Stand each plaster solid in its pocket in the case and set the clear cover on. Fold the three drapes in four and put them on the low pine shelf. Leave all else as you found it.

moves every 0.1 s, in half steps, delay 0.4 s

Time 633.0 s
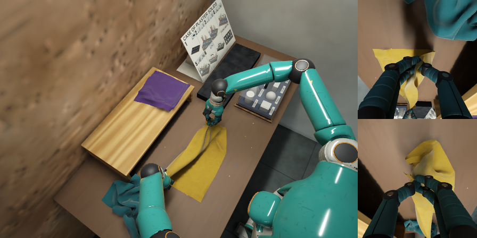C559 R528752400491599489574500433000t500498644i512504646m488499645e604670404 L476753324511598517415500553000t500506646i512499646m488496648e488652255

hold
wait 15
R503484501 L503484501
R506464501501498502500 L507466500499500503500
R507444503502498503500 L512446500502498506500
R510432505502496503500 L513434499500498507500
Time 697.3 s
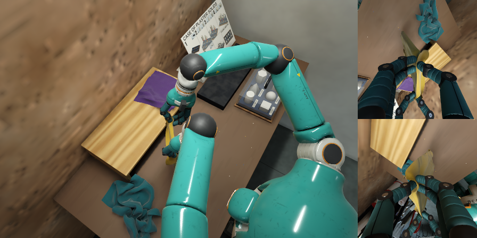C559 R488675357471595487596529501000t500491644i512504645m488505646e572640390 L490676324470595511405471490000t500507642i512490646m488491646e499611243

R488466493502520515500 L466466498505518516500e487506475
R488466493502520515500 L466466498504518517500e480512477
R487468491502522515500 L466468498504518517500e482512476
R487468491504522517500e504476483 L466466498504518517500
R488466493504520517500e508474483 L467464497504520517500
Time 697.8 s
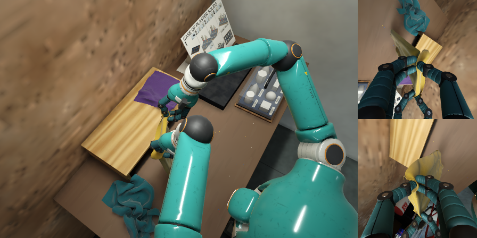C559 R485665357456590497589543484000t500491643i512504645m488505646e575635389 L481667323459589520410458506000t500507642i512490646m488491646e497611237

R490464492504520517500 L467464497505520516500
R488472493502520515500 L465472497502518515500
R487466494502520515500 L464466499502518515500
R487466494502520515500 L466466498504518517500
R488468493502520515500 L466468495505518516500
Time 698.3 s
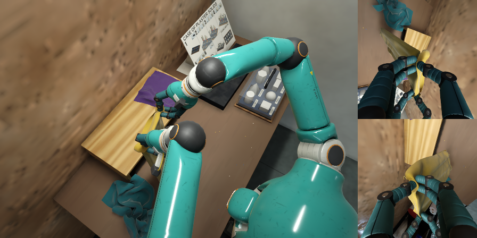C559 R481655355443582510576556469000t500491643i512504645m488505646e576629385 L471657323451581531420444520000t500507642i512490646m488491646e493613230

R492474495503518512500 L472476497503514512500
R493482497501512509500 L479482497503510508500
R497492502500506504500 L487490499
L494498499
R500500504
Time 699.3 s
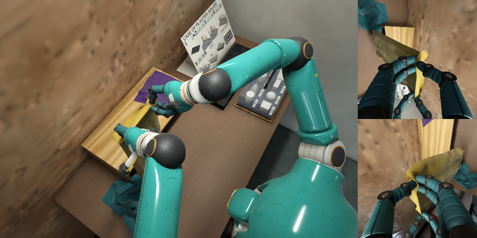C559 R477644353434570528555570454000t500491643i512504645m488505646e574623377 L459645323446570547438430534000t500507642i512491646m488491646e489616222

hold
hold
hold
hold
hold
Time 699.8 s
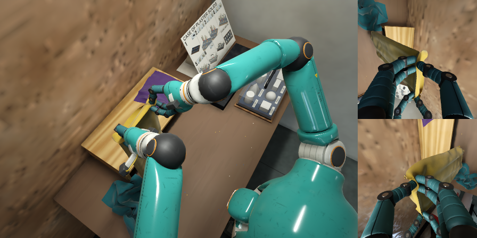C559 R477644353434570528555570454000t500491643i512504645m488505646e574623377 L459645323446570547438430534000t500507642i512491646m488491646e489616222

hold
hold
R490502511502500503500 L488500503502500503500
R477502517504502507500 L474500512504498507500
R462502522505502511500 L458502520506498510500
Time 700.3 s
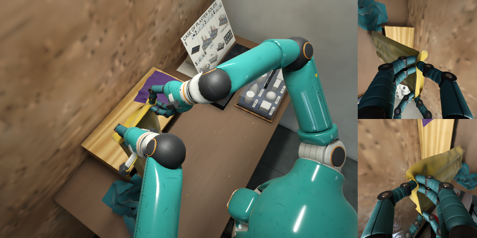C559 R477644353434570528555570454000t500491643i512504645m488505646e574623377 L459645323446570547438430534000t500507642i512491646m488491646e489616222

R450502530506500513500 L449502523508498512500
R447502532509500513500 L443502527510498512500
R447500532510500515500 L445500528511498514500
R447502529508500516500e482510497 L443500527510498515500e492508517
R447502532508502516500 L443500527511498514500e494506516
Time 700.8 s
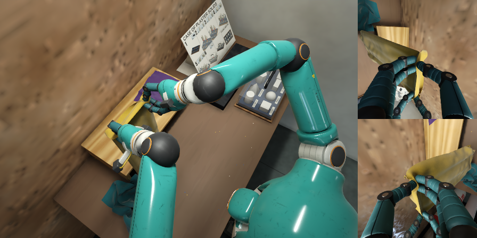C559 R470644356430564531550575456000t500491643i512504645m488505646e572624377 L453645327442565549442425531000t500507642i512491646m488491646e488617223

R447500532508502516500 L446502527511498514500
R446502530508500516500 L445500528511498514500
R446504530507500515500 L442502528511498514500
R446504530507500515500 L445502528511498514500i500517492
R446502530508500516500 L445502528511498514500
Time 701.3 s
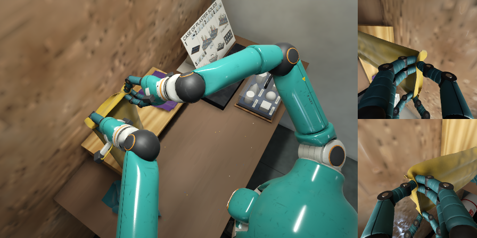C559 R455643364422551536538584462000t500491643i512504645m488505646e566627377 L438644335434552554453415523000t500507643i512491646m488491646e485620228

R447504532508500516500 L446502530511498514500
R447504532510500515500 L446502530510498515500
R446504534509502513500 L446502530509498513500e489520535
R446504534507502515500e468522487 L447504532509498511500e493522540
R448506533507500515500 L447504532510498512500e490526540
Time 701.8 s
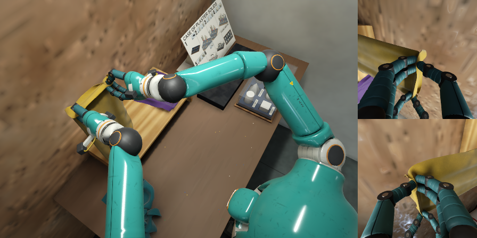C559 R440643372416537540526591469000t500491643i512504645m488505646e559633375 L422644343427537558464408514000t500507643i512491645m488491646e481625234

R448500533509500513500 L447500532510500512500
R447508536508500512500 L447506532508500512500
R447508536508500512500 L445506533509498513500
R447508536509502513500 L446504534510498512500
R446512534506502513500 L448510531509498511500
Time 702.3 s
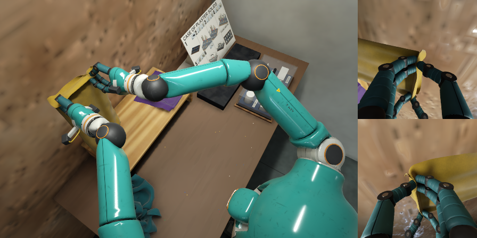C559 R426643381413523543513596476000t500491643i512504645m488505646e550639372 L408644352423523560476403506000t500507643i512491645m488491646e478631244

R448516533505500511500 L450514530506498510500
R459516529505500508500 L460514523505500508500
R472514520 L473514517504500507500
R488508510502502503500 L485506507
hold
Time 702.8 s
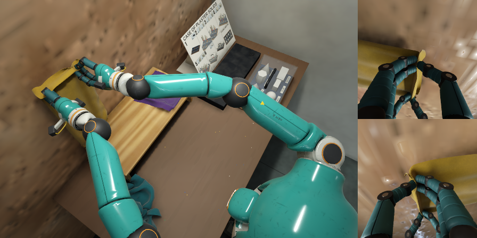C559 R411645390411511545502598482000t500491643i512504645m488505646e538650364 L393646361421510560486401499000t500507643i512491645m488492646e475642258

hold
hold
hold
hold
hold
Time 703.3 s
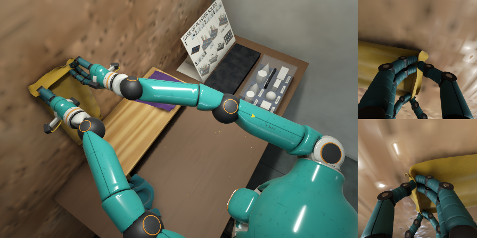C559 R406647393411506545499599484000t500491643i512504645m488505646e531658355 L388648364421506561490401497000t500507643i512491645m488492645e476649266

hold
hold
hold
hold
hold
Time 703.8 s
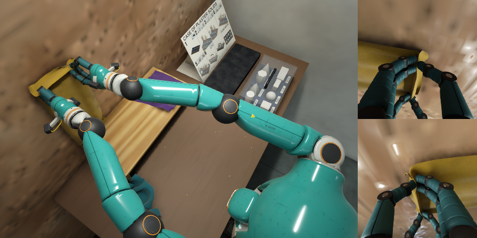C559 R406648393411506546499599484000t500491643i512504645m488505646e531658355 L388648364421506560490401497000t500507643i512491645m488492645e475650266

L500500500
hold
R505508497499500498500 L507508496499500498500
R515518490497498495500 L515518490497500495500
R527530483495498492500 L525528484495500492500e492476462
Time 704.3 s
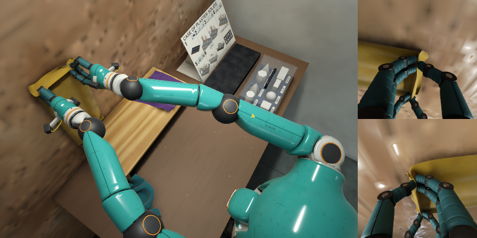C559 R406648393411506546499599484000t500491643i512504645m488505646e531658355 L388648364421506560490401497000t500507643i512491645m488492645e475650266

R538542478494498490500 L536540479494502490500e491474456
R542548476494498487500 L539548475492502488500
R540544474493500485500e534476535 L539544475491500487500
R540552474491500487500 L539550475491500487500
R540548474491498487500 L539550475491502487500
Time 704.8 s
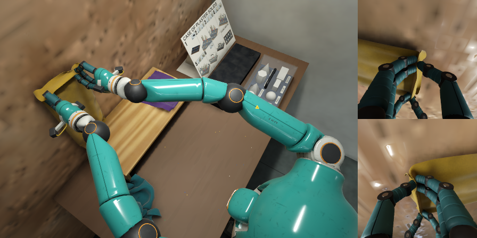C559 R410653391411511545503598481000t500491643i512504645m488505646e535655363 L393653361421511560485401500000t500507643i512491645m488492645e474647261

R540542474491498487500 L540544477491502487500
R540544474494498487500 L540546477491500487500e500488474
R539548475494498487500 L540548477491502487500e499488477
R540546477491498487500 L540546477491502487500e499490477
R539546475490500485500 L538548478491502487500e499494479
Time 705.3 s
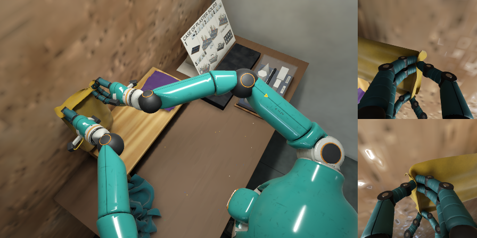C559 R421666384413525543515596475000t500491643i512504645m488505646e544650374 L404667354424525560474404507000t500507643i512491645m488492646e472643249

R539542475492500484500 L539544475491500487500
R540548474492498484500 L539548475490500485500
R540548477490498485500 L539548475490502485500
R540546477490500485500e513494509 L540546477490502485500
R540546477492500484500 L537546476489502486500
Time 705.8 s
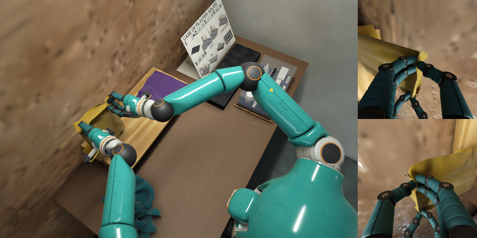C559 R432679377417538540527591468000t500491643i512504645m488505646e550649380 L415680348428539558463408515000t500507643i512491645m488492646e471640242

R540544477492498484500 L537544476489502486500e502494489
R540544477490498485500 L539546475490500485500e502494492
R540544477490500485500 L540546477490500485500e500498488
R540550477491500482500 L537550476489502483500e497502492
R537542476491498482500 L537542476489502483500
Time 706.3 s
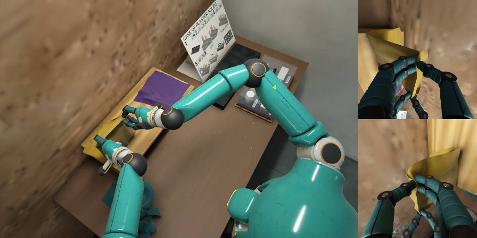C559 R442691370422552535539584462000t500491643i512504645m488504646e553649383 L425692341434552555452415523000t500507643i512491645m488491646e471640237

R537548476488498481500 L539548475488502481500
R531536482490498485500 L530538481490500485500
R525526487494500490500 L522528486492500488500
R513516491496500493500 L513516491
L505506497
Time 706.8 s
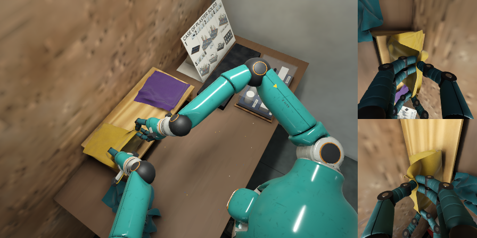C559 R454706363432568528553572455000t500491643i512504645m488504646e555650385 L437706334445568549439427532000t500507643i512491645m488491646e470639235

hold
hold
hold
hold
hold
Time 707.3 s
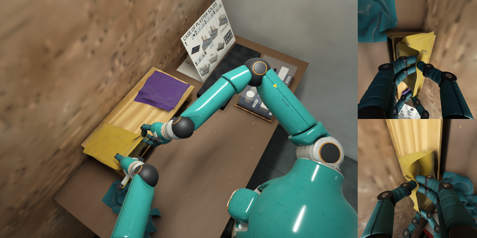C559 R459711360437573524558566452000t500491643i512504645m488504646e556651386 L441712331450573546434433535000t500507643i512491645m488491646e470640234

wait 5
R490498506 L489498505
R478496514501498502500 L479496511
R465496520500496504500e492504495 L467498519503498501500
R455494526502496506500 L458498524504496502500
R451496527502496506500 L454500525504496502500e499510524
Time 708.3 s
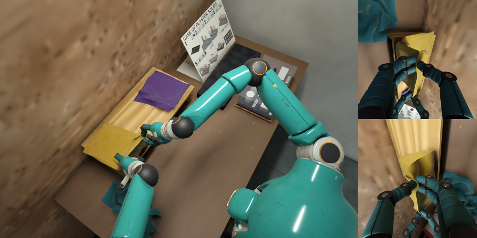C559 R459711360437573524558566452000t500491643i512504645m488504646e556651386 L441712331450573546434433535000t500507643i512491645m488491646e470640234

R451502527500496504500 L454502525503496505500
R451504527502496506500 L454506525503496505500
R452512526503496505500 L456512524503498505500
R451512524503498505500 L453512523503498505500
R451512524502498506500 L455514522503496505500
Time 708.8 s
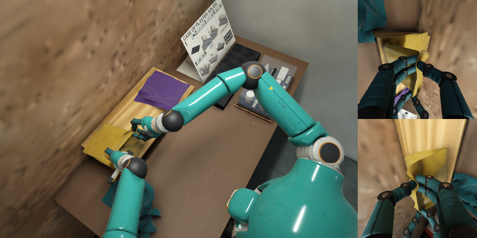C559 R447710366433571523557568454000t500491643i512504645m488504646e553653384 L431711337448571547435431532000t500507643i512491645m488491646e469643239

R453516523503498508500 L456518521503496505500
R456524524504498507500 L456520521504496507500e498524530
R457528522503498505500 L458528520504496507500e499526532
R459532521502498506500 L462532519503496505500
R460532519503498508500 L464534518503496505500
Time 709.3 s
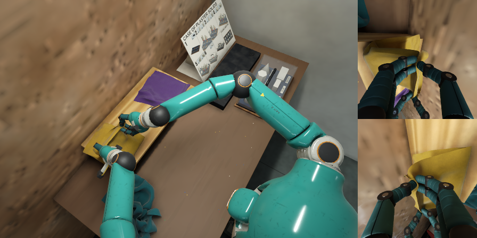C559 R434713374430567523555572457000t500491643i512504645m488504646e546660381 L418714343443568547437428528000t500507643i512491645m488491646e468649246

R463538516503498508500 L466536517503496508500
R466542517502498506500 L469540515
R468544516503498505500 L471544514503498505500
R473546513 L473548513
R476546511502500503500 L476548511
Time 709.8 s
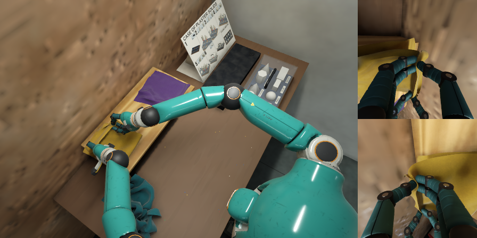C559 R422722379425563523552576461000t500491643i512504645m488504646e539671376 L407723349438563547440424523000t500507643i512491645m488491646e467658255

R482538509 L482538509501500502500
R488530508 L489528505
R493514504 L495514503501500502500
L498504501
hold
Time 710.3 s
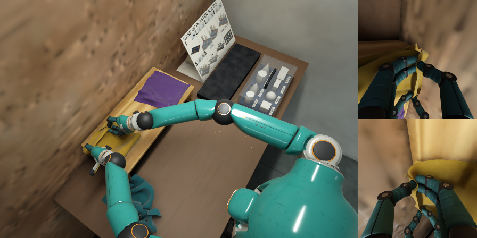C559 R415734383423560523550578463000t500491643i512504645m488504646e533683368 L400735352436561547442422522000t500507643i512491645m488491646e467670262

hold
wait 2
R508490495 L507490496
R518476491499500498500 L516476492499500498500
R526462488497502495500 L526462488497500495500e500454481
R532456484496502493500 L532456484496502493500e499448477
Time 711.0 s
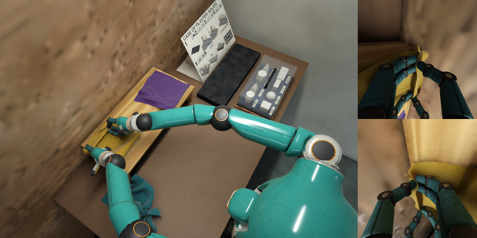C559 R414737384423560523550578463000t500491643i512504645m488504646e531687364 L399738353435560547443421521000t500507643i512491645m488491646e468674263

R535452480496500493500 L534452483497502492500e499448469
R536454479496500493500e524444530 L536456482497502492500e499452469
R541458479496500493500 L538460481496502493500
R545462478496502490500 L541462479496504493500
R547466477496502490500 L545464478496504493500
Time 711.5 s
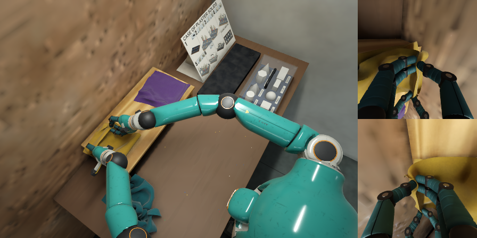C559 R420728381425562523552576461000t500491643i512504645m488504646e536678371 L405729350438563547440423523000t500507643i512491645m488491646e467666259

R548470474496502493500 L546470475496504493500
R550474475496502493500 L546474475496504493500
R552478474496502490500 L549478476495504492500e508466471
R552486474496502490500 L550486475495504492500e507470474
R550496475496502493500 L547496477497504492500e504478476
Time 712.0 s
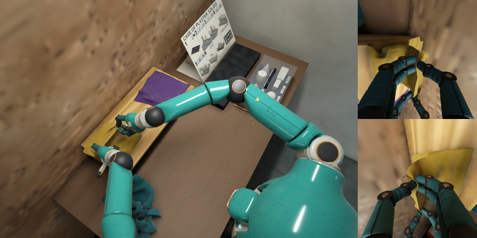C559 R432717374430568521556571457000t500491643i512504645m488504646e543665379 L416719344443568546436428527000t500507643i512491645m488491646e467653250

R532512484496500493500 L530512483497502492500e500494488
R508516497 L508516497498500497500
R477516512 L479516511500498500500
R456520524501498502500 L459520521500496500500
R446518527502496503500 L451518527501496502500
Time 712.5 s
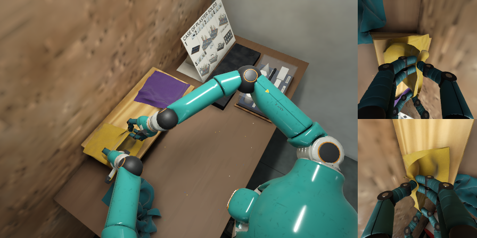C559 R445714367435573520559566453000t500491643i512504645m488504646e550657384 L429715337449573545432434532000t500507643i512491645m488491646e468645242

R448522526502496503500 L452522526502496503500
R450526525502496503500 L455526522503496505500
R453532523502496503500 L456530521502496506500
R456536524502496506500 L459538521500496504500
R457540522502498506500 L461542520502496503500
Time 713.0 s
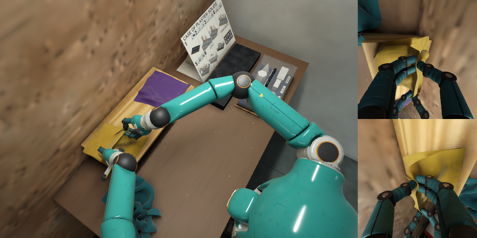C559 R437719372435573519560566455000t500491643i512504645m488504646e546662381 L421720342448574544431434530000t500507643i512491645m488491646e467650246

R461546520 L464546518
R468548516 L469548515
R477540512 L477540512
R484528508 L484528508
R493514504 L493514504
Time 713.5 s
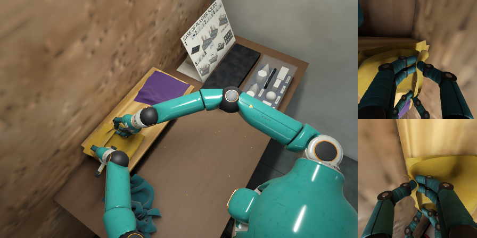C559 R424729378432571518560568458000t500491643i512504645m488504646e538674375 L409730348444571543433431527000t500507643i512491645m488491646e467661255

R498506501
L500500500
hold
hold
hold
